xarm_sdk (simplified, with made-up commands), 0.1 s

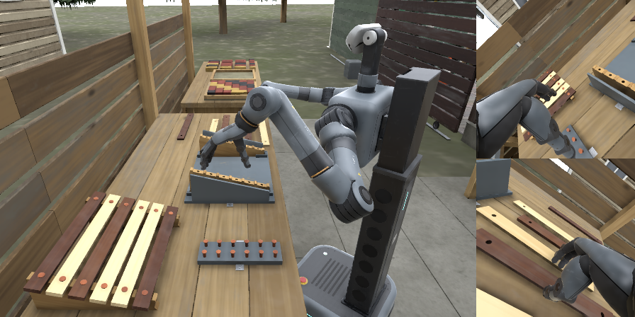R 738 -183 37, -5 7 -100, 78 62 0, 49, tips 17 14 124, 27 80 125, 6 80 125, -16 80 121. L 220 560 264, 0 -1 -100, -87 -49 0, 96, tips 17 13 122, 29 -106 123, 6 -107 125, -18 -107 121. Base. Camera -332 1147 702, 58 -67 -47, -76 -65 -1
right.set_servo_cartesian([738.0, -183.1, 36.8, -180.0, -5.0, 128.4])
right.set_gripper_position(437)
right.move_thumb(16.6, 14.1, 123.9)
right.move_index(26.6, 80.1, 124.8)
right.move_middle(5.6, 79.8, 124.9)
right.move_ring(-15.5, 80.0, 120.9)
left.set_servo_cartesian([219.7, 559.6, 264.1, 179.7, -0.2, -60.5])
left.set_gripper_position(850)
left.move_thumb(16.9, 12.7, 121.9)
left.move_index(29.1, -106.0, 123.5)
left.move_middle(5.6, -106.9, 124.6)
left.move_ring(-18.0, -107.0, 121.0)
base.move(0.0, 0.0, 0.0)

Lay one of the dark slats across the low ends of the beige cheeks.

right.set_servo_cartesian([738.1, -183.0, 21.6, -179.9, -5.0, 127.9])
right.set_gripper_position(440)
right.move_thumb(16.7, 13.8, 123.9)
right.move_index(26.6, 80.2, 125.5)
right.move_ring(-15.7, 80.0, 120.9)
left.set_servo_cartesian([219.7, 559.5, 264.0, 179.7, -0.2, -60.5])
